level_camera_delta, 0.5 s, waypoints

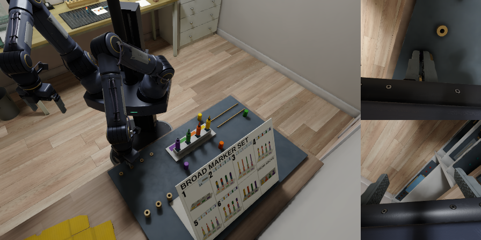R -518 649 564, 0 100 0, 100 0 -9, 110. L -208 849 429, 0 100 0, 81 0 -58, 5. Base. Camera 1726, 1 78 62, 100 -2 0

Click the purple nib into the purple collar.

R500500500500500500500 L548442514500499501495 B500500500
